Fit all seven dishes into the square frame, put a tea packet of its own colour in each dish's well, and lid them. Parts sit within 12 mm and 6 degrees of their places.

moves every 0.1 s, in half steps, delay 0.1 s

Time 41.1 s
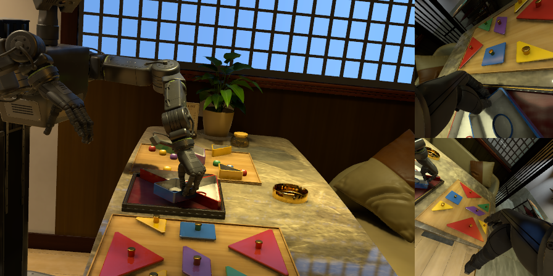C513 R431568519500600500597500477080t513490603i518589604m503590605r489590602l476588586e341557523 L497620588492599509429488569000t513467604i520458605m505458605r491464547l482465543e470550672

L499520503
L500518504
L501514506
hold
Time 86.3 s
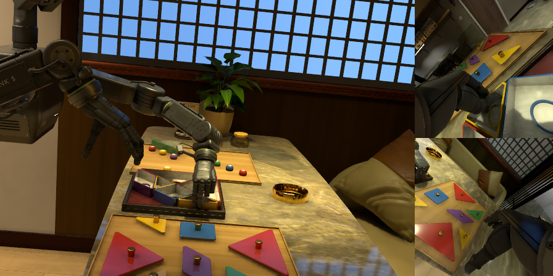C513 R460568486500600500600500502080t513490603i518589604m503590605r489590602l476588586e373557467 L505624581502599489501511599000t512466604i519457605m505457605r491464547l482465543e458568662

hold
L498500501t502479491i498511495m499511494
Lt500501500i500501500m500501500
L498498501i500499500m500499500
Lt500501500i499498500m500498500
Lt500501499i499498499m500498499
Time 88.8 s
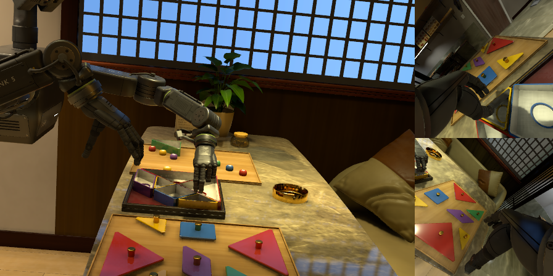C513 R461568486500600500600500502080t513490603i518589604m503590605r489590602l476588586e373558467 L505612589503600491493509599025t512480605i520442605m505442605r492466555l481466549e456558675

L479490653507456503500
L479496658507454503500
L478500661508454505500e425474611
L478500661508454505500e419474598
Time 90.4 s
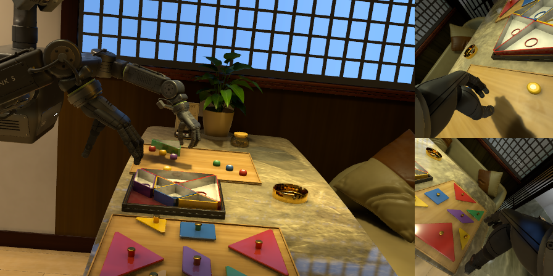C513 R460568487500600500600500502080t513490603i518589604m503590605r489590602l476588586e373557467 L492610695492600504410492543025t512480605i520442605m505442605r492466555l481466549e403550722

L479500662503454510500
L479502662503454510500
L480508652502456508500
L484516636501462506500
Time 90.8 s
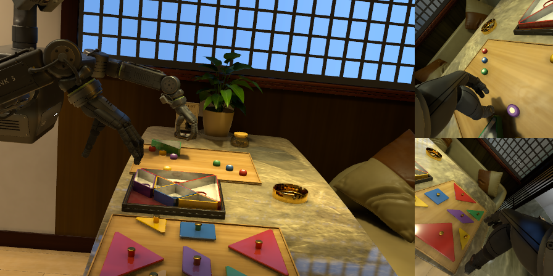C513 R460568487500600500600500502080t513490603i518589604m503590605r489590602l476588586e373557467 L488611722486599502403486518025t512480605i520442605m505442605r492466555l481466549e399551723

L487526609501470506500
L490536576503478505500
L493538546504486502500
L497534523
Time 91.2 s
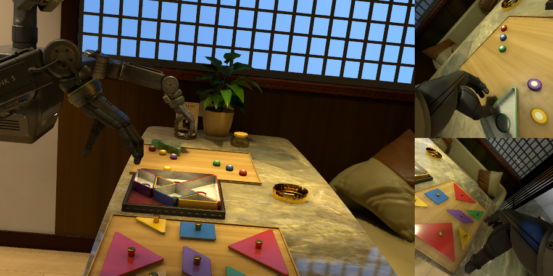C513 R461568487500600500600500502080t513490603i518589604m503590605r489590602l476588586e373557467 L486615739483598499402483501025t512480605i520442605m505442605r492466555l481466549e401552723

L498524508
hold
hold
hold
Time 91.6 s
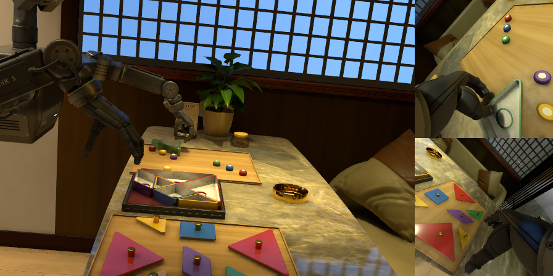C513 R461568487500600500600500502080t513490603i518589604m503590605r489590602l476588586e373557467 L486619741483599500401483499025t512480605i520442605m505442605r492466555l481466549e402553723

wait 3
L499498498
hold
hold
L499498498
hold
hold
L499506498500498500500t500495500i500505500m500505500l501501501
L499516498498496501500
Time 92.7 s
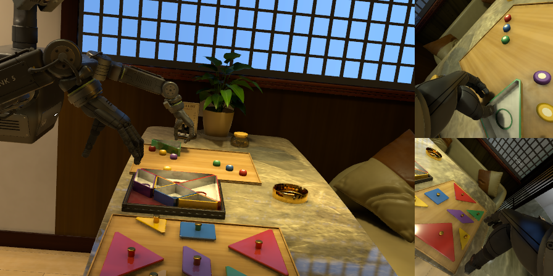C513 R461568487500600500600500502080t513490603i518589604m503590605r489590602l476588586e373557467 L486619740483599500401483499022t512478605i520443605m505443605r492466555l482467550e402553723

L499524498t500495500i500505500m500505500
L497528499t500495500i500505500m500505500
L497526499t500495500i500505500m500505500
L499520498t500495500i500505500m500505500
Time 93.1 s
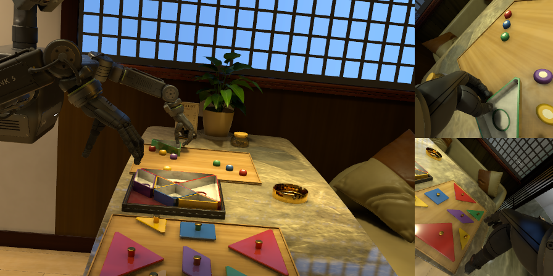C513 R461568487500600500600500502080t513490603i518589604m503590605r489590602l476588586e373557467 L486624740482598499402482497009t512472605i520450606m505450605r492466555l482467550e403554722

Lt500495500i500506500m500505500
L499504498t500495500i500506500m500505500
Lt500495500i500505500m500505500
Lt501491497i499504498m500504498
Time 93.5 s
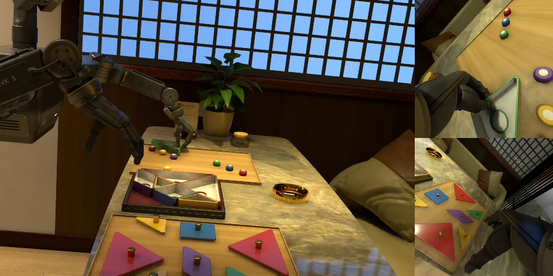C513 R461568487500600500600500502080t513490603i518589604m503590605r489590602l476588586e373557467 L486625740482598499402482497001t512468605i520455606m505455606r492466555l482467550e404554722

L498500501t503475487i497512494m499511493r500500498l500500498
Lt506462475i495519489m498517487
L498492501t507461472i495520488m499519487r500500497l501500498
L497482499t507461472i494520488l501500498
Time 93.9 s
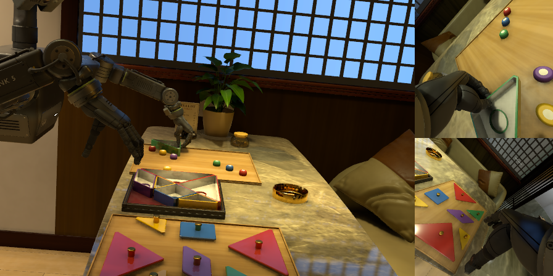C513 R461568487500600500600500502080t513490603i518589604m503590605r489590602l476588586e373557467 L486626740482598499402482497000t513466604i520457605m505456604r492466553l482467548e404554722

L497464499r500500498
L499450498r500500498l500500498
L498434497500508500500r500500498l500500498
L497428490500518500500
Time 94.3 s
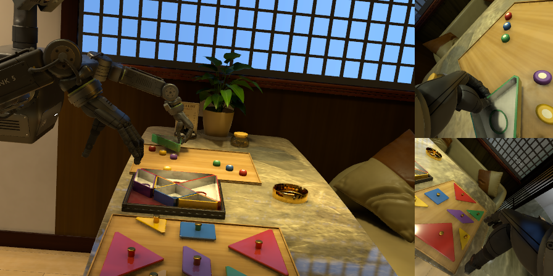C513 R461568487500600500600500502080t513490603i518589604m503590605r489590602l476588586e373557467 L486619740483598499402483498000t513466604i520457605m505456605r492466551l482467546e401553723

L492434472500536500500r500500498l500499498
L490448450500552500500
L485464429500564500500
L483476414500568500500r500499499l500499499
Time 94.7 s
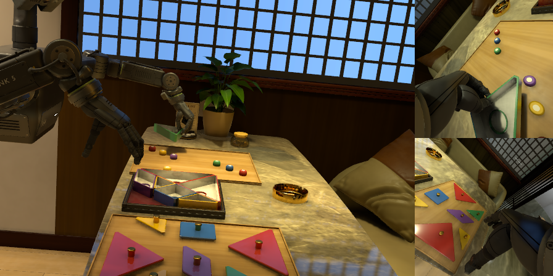C513 R461568487500600500600500502080t513490603i518589604m503590605r489590602l476588586e373557467 L485609734483599504404483523000t513466604i520457605m505456605r492467549l482466544e399552723

Re499500498 L479486403500570500500e494492501
L476492395498570501500
L475496382498570501500
L472498369498568501500r500499499
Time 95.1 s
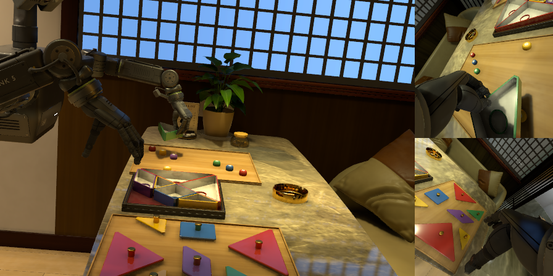C513 R461568487500600500600500502080t513490603i518589604m503590605r489590602l476588586e373557467 L482608717486598511421483559000t513466604i520457605m505456605r492466548l482465543e398551724

L470498362498568501500
L468498358498568501500
L468500355498570501500
Re502500499 L468500355500570500500e543490490
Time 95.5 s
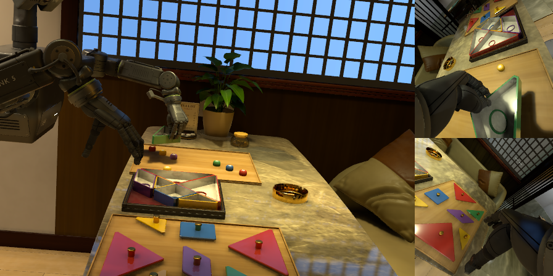C513 R460568487500600500600500502080t513490603i518589604m503590605r489590602l476588586e373557467 L477607694492598515450483585000t513466604i520457605m505456605r492465547l482465543e400551723

L468500355500570500500
L467498356498570501500
L467498356498570501500
L467500356498570501500
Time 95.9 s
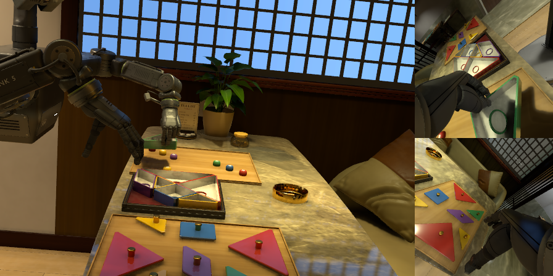C513 R461568487500600500600500502080t513490603i518589604m503590605r489590602l476588586e373557467 L473607670498598518488482598000t513466604i520457605m505456605r492465547l482465543e409549720

L469500357498568501500e590490459
L469500357498568501500e601488446
L468500358498568501500e603488438
R497500499 L467500356500570500500e608490423
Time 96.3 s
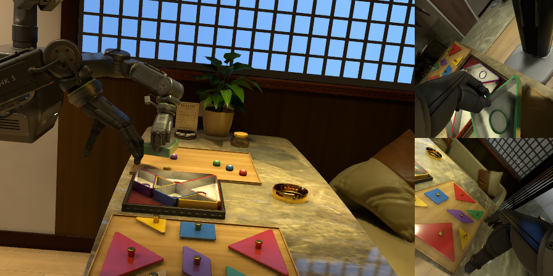C513 R461568487500600500600500502080t513490603i518589604m503590605r489590602l476588586e373557467 L468607646505598517527482595000t513466604i520457605m505456605r492465547l482465543e425547713

L468498358500570500500e608492411
L468498358500570500500e606498398
L468498358498568501500e601496385
L467500361498568501500
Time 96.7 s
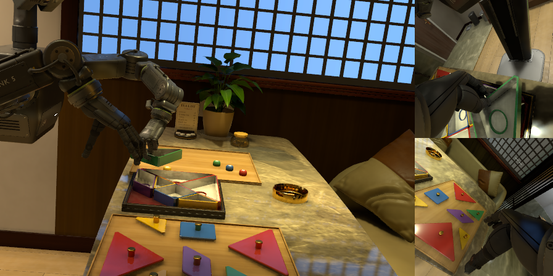C513 R461568486500600500600500502080t513490603i518589604m503590605r489590602l476588586e373557467 L464607622511598514562482576000t513466604i520457605m505456605r492465547l482465543e443546697

L468500374498568501500e579498375
L472500388497568499500e564486374
L476504402497568499500e551472373
L478510410499568498500e540464373
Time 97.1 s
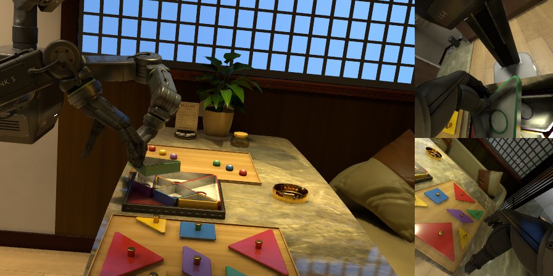C513 R461568486500600500600500502080t513490603i518589604m503590605r489590602l476588586e373558467 L460608602515599508587483546000t513466604i520457605m505456605r492465547l482465543e455544675

L483516426499562498500e529472382
L485520441499554498500e519490404
L491520461499542498500e511502430
L493518476500534500500
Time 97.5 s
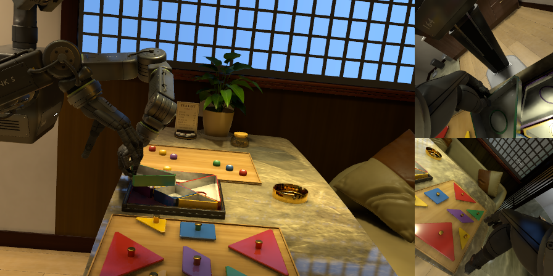C513 R461568486500600500600500502080t513490603i518589604m503590605r489590602l476588586e373558467 L457611590517599503597483515000t513466604i520457605m505456605r492465547l482465543e459541658

L495514489500524500500
L495510496500516500500i494521488r499499500e502500480
L497506499499508498500e500492488
hold
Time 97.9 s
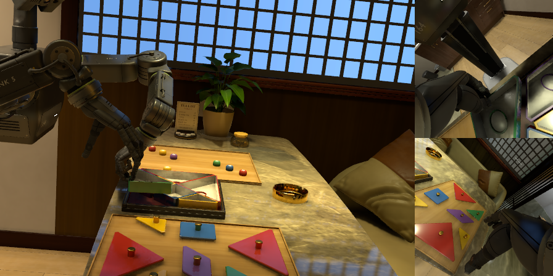C513 R461568486500600500600500502080t513490603i518589604m503590605r489590602l476588586e373558467 L457614588517599501599483503000t513466604i520456605m505456605r491464547l482465543e460542654

hold
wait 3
L498498504
hold
L498498504
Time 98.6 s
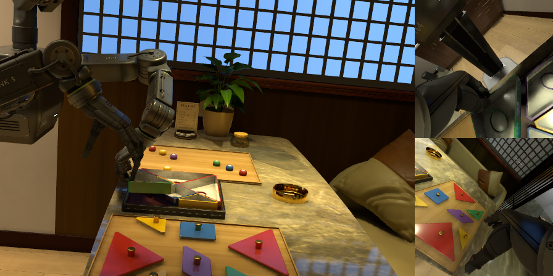C513 R461568486500600500600500502080t513490603i518589604m503590605r489590602l476588586e373558467 L457614589517599501598483503000t513466604i519456605m505456605r491464547l482465543e460541654

hold
hold
L497502507502502503500
L497506507502502508500e501500490
L497514507502502508500
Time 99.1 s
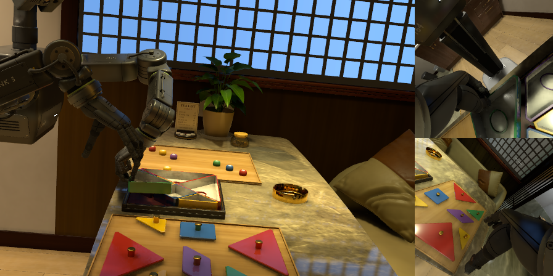C513 R460568486500600500600500502080t513490603i518589604m503590605r489590602l476588586e373558467 L457614589515599501599485502000t513466604i519456605m505456605r491464547l482465543e460542654

L498522504e501498486
L498526504501500502500
L499524503
L500518504
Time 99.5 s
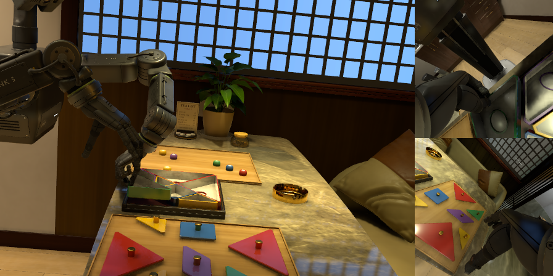C513 R461568486500600500600500502080t513490603i518589604m503590605r489590602l476588586e373558467 L457618590513599502599487502000t513466604i519456605m505456605r491464547l482465543e460542652

L503512505
L501508506
L500508504
L499512503
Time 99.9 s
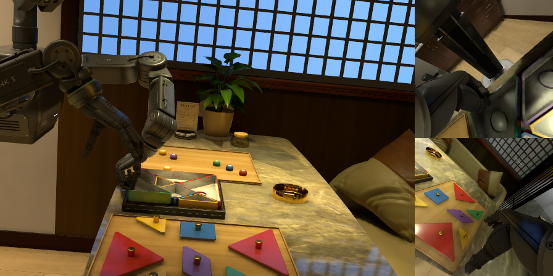C513 R461568486500600500600500502080t513490603i518589604m503590605r489590602l476588586e373558467 L457621590513599502599487502000t513466604i519456605m505456605r491464547l482465543e460544652

L498516501
L498518501
L498514501
L498508501
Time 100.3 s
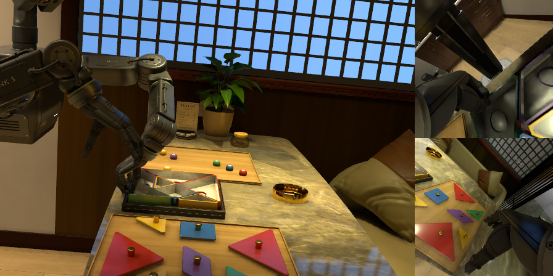C513 R461568486500600500600500502080t513490603i518589604m503590605r489590602l476588586e373558467 L457624590513599502599487502000t513466604i519456605m505456605r491464547l482465543e461546652

hold
hold
hold
Lt503478490i497512495m499510495
Lt499500500i500501500m500501500
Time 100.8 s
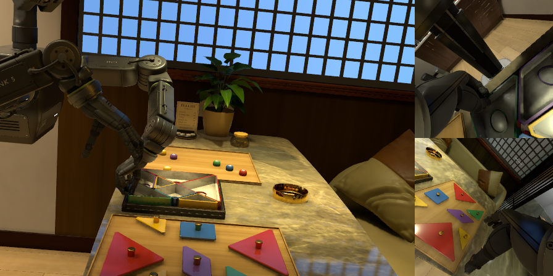C513 R460568486500600500600500502080t513490603i518589604m503590605r489590602l476588586e373558467 L457624590513599502599487502000t513466604i519456605m505456605r491464547l482465543e461546651

Lt500501500i501499500m500499500
Lt501501500i501499500m501498500
Lt501501499i500498499m501498499
Lt500501499i500497499m501497499
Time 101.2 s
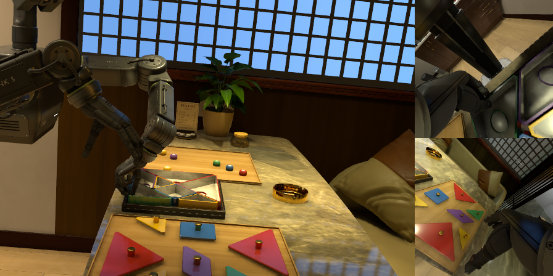C513 R460568486500600500600500502080t513490603i518589604m503590605r489590602l476588586e373558467 L457624590513599502599487502002t512469605i520454606m504454605r491464547l482465543e461546651

Lt500508500i500491500m501492500r500500501l500500501
Lt500510501i500489501m500489501r501503503l500502504
Lm500492501r500502505l500501503
Lt500504500r500501503
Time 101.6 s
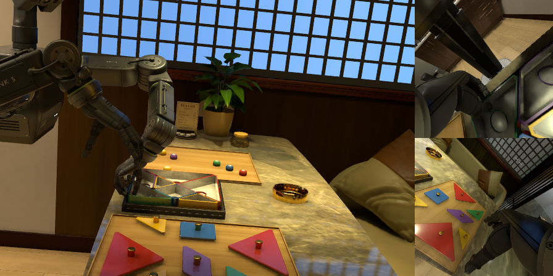C513 R460568486500600500600500502080t513490603i518589604m503590605r489590602l476588586e373558467 L457624590513599502599487502019t512477605i519445606m505445605r492466550l482467546e461546651

Lr500500502l501500501
Lr500500502l501500501
Lm500499500l500500501
Lr500500502l500500501
L498498501r500500502l500500501
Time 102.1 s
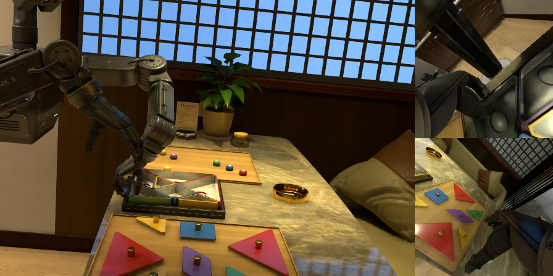C513 R460568486500600500600500502080t513490603i518589604m503590605r489590602l476588586e373558467 L457624590513599502599487502024t513479604i519442606m505442605r492466554l482467548e461546652

L498496501l500500501
Ll500500501
L498494501r500500501
L497488502l501500501
L497478502e498482501
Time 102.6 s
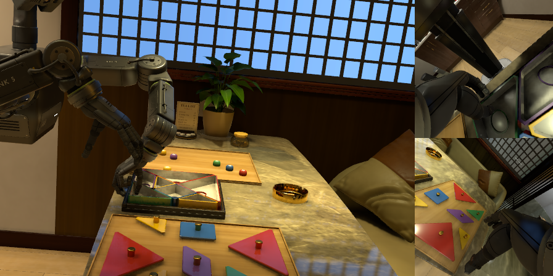C513 R461568486500600500600500502080t513490603i518589604m503590605r489590602l476588586e373558467 L457623590513599502599487502024t513479604i519442606m505442605r492466555l482467549e461546652

L498464504e498474504
L499446503e496464505
L499436503l500501501
L498436501
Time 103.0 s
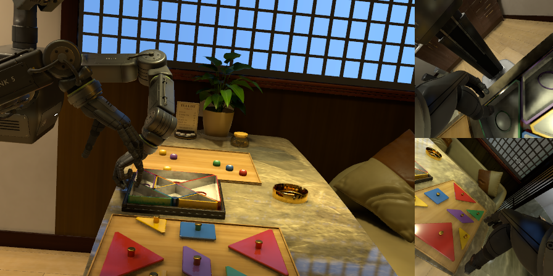C513 R460568486500600500600500502080t513490603i518589604m503590605r489590602l476588586e373558467 L457615590513599502599487502024t513479604i519442606m505442605r492466556l482467550e460540653

L498450501
L498470501
hold
hold
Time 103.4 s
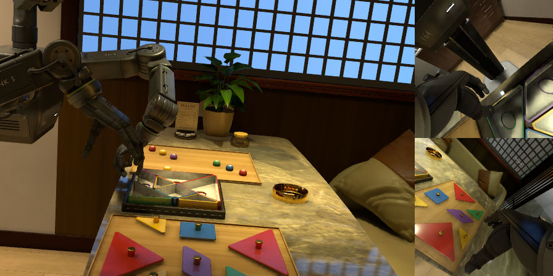C513 R460568486500600500600500502080t513490603i518589604m503590605r489590602l476588586e373558467 L457609590513599502599487502024t513479604i519442606m505442605r492466556l482468550e459537654

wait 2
Lt500501500i500498500m500501500
Lt500508501i500491501m500508495
Lt500519502i497480501m499518481
Lt500526500i495474499m500519468
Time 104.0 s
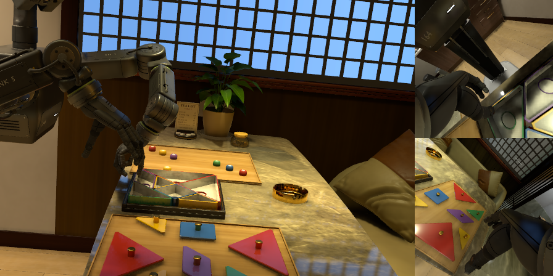C513 R461568486500600500600500502080t513490603i518589604m503590605r489590602l476588586e373558467 L457609590513599502599487502033t512488606i519432607m504452598r492466556l482468550e459537654

Lt500523497i495479497m501510468
Li496489497m501503478
hold
Lm500501496
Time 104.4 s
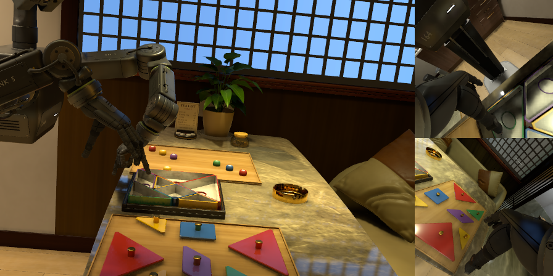C513 R460568486500600500600500502080t513490603i518589604m503590605r489590602l476588586e373558467 L457609590513599502599487502060t512509603i513411604m505463564r492466556l482468550e459537654

hold
L499500503500496500500t500490501i500505501m500500499
L499500503500490500500t500484501i500511501
L504500507498480501500t500484501i500511501
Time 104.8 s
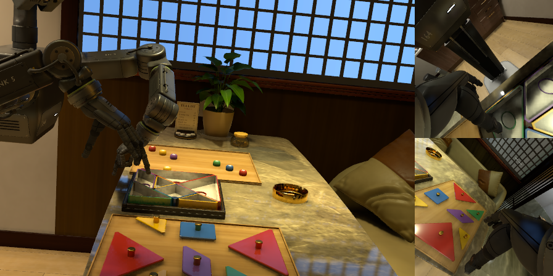C513 R460568486500600500600500502080t513490603i518589604m503590605r489590602l476588586e373558467 L457609590513599502599487504048t513501604i513418605m505463562r492466556l482468550e459537654

L511498514498470501500t500487500i500512500e497496525
L523498526499456503500t500493500i500512500e494496541
L536498539499444503500i500501500e490496557
L547500551499432503500t501486499i501510500m500500499r500500499l500499499e486496569
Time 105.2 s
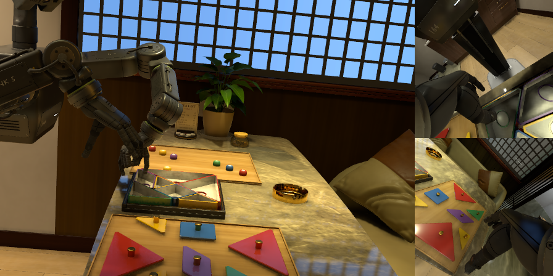C513 R460568486500600500600500502080t513490603i518589604m503590605r489590602l476588586e373557467 L461609594511599505596488526030t513489604i513430605m505463562r492466556l482468550e458537660

L555500560498424501500t500499500i500503500m500500501
L566500570498418501500t500493499i500510499m500500499
L575500581497418502500t500504501i499500500m500500501l500500501
L584502587497416502500t500503500r500500501e468504583
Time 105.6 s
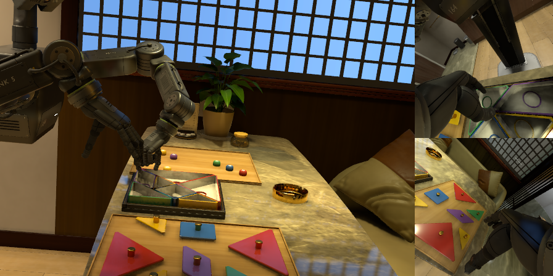C513 R460568486500600500600500502080t513490603i518589604m503590605r489590602l476588586e373558467 L471609605507599508574490566020t513483604i513438605m505463562r492466555l482467550e455537675

L588504594497416502500
L590504595497416499500t500502500e465514573
L591504597497416499500i500499500m500500499e466524567
L591504597497418499500e467518557
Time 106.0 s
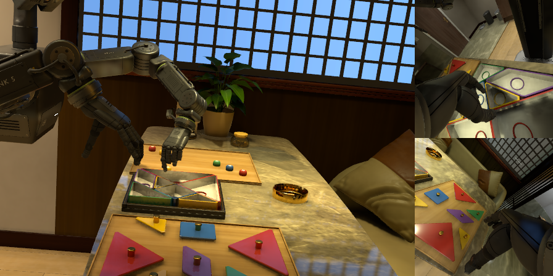C513 R460568486500600500600500502080t513490603i518589604m503590605r489590602l476588586e373558467 L487610620502600508534492594025t513487604i513435606m505463563r492466556l482467550e449539688

L590506598497416499500e471510545
L590508598497416499500e475514539
L590508598499416498500e477520535
L591506597498416497500e484512524
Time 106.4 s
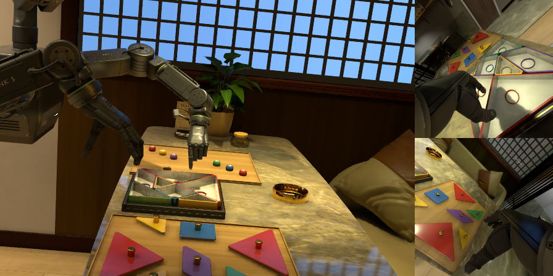C513 R460568486500600500600500502080t513490603i518589604m503590605r489590602l476588586e373558467 L502611637497600506486494599025t513487604i513434606m505463562r492466556l482467550e444542695

L591504597498416497500
L591502597498416497500
L591498597498418497500
L590498595500418496500
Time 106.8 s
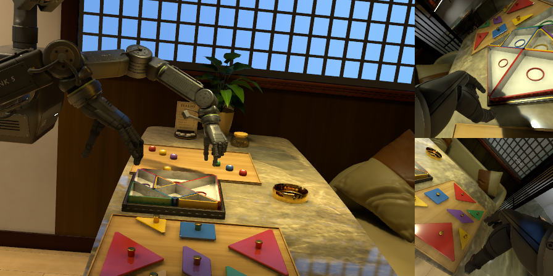C513 R460568486500600500600500502080t513490603i518589604m503590605r489590602l476588586e373558467 L518612653496600503441495580025t513487605i513434606m505463562r492466556l482467550e442543697

L590498595500416496500e512508486
L587498590500416496500e515508479
L578500582501416495500e519512477
L571504574501416495500e523516472
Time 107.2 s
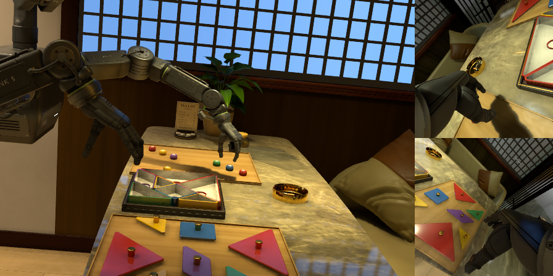C513 R461568486500600500600500502080t513490603i518589604m503590605r489590602l476588586e373558467 L532612669496600500410497543025t513487605i513434606m505463562r492466556l482467550e445544695

L567510567501416495500e529524463
L559516558501420495500e529528459
L547524546501428495500e531528455
L532532530502444496500e524530459
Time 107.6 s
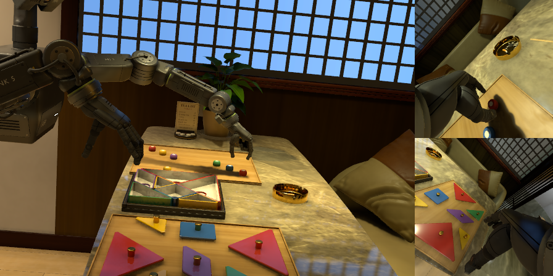C513 R461568486500600500600500502080t513490603i518589604m503590605r489590602l476588586e373558467 L542615679499600499400499497025t513487605i513434606m505463562r492466556l482467550e449548689

Re502502499 L518540515502462496500e520534467
L507542503503478498500e510534478
L500536500e508530486
L497524499e506522491
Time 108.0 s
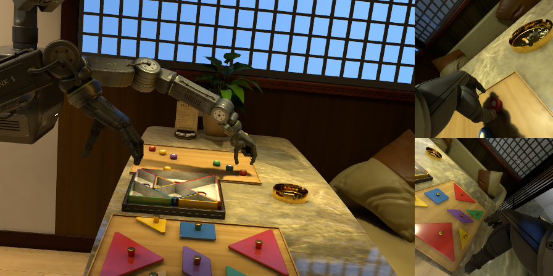C513 R461568486500600500600500502080t513490603i518589604m503590605r489590602l476588586e373557467 L545621681500600500402500480025t513487605i513434606m505463562r492466556l482467550e451553685

L497514499e503512493
Le503502493
hold
hold
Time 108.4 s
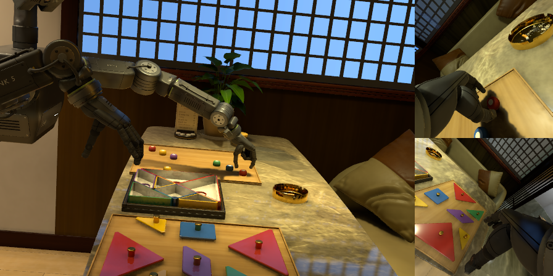C513 R461568486500600500600500502080t513490603i518589604m503590605r489590602l476588586e373557467 L545623681500600500402500480025t513487605i513434606m505463562r492466556l482467550e452554684

hold
L497506499t500497500i500503500
L496516498t500495500i500505500
L496524498497500499500t500495500i500506500
L497524499t500495500i500506500
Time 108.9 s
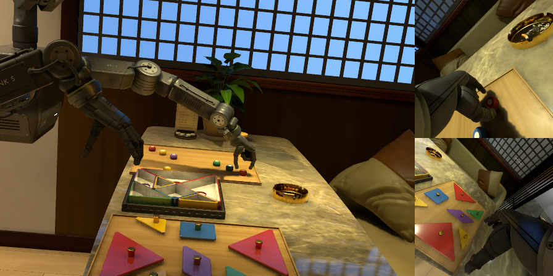C513 R460568486500600500600500502080t513490603i518589604m503590605r489590602l476588586e373557467 L545625681500600500402500480020t513484605i513438606m505464562r492466556l482467550e452555684

L498518501t500496500i500506500
L498512501500500500500t500496500i500506500
Lt500498500
Lt500496499i500505499r500500499l501500499
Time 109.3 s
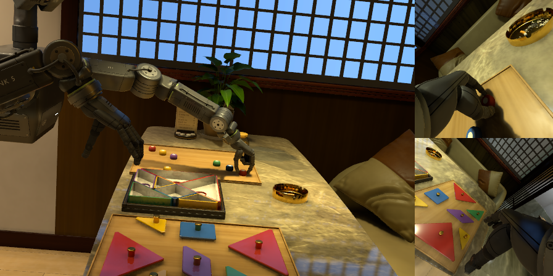C513 R460568486500600500600500502080t513490603i518589604m503590605r489590602l476588586e373557467 L545628681500600499402500480015t513480605i513443606m505464562r492466556l482467550e452557683

Lt500491498i501509497m500500498r500500497l501500498
Lt501491498i502510497m500500497
L497494502t501490498i502511497r500500497l500500498
L497484502m500500497l500500498
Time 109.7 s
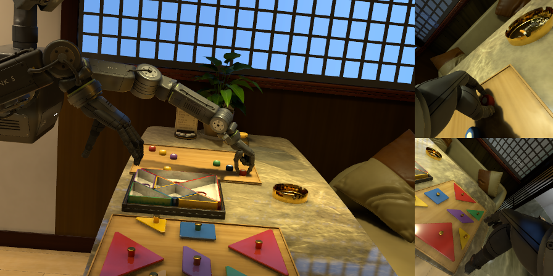C513 R461568486500600500600500502080t513490603i518589604m503590605r489590602l476588586e373557467 L545628681500600500402500480013t513480604i513444605m505463559r492466553l482467548e452557683

L497466502r500500498
L496450498t500492499i500507499m500500497r500500498l500500498
L490434487t500494499i500505499
L480426470500502500500r500499499l500499499
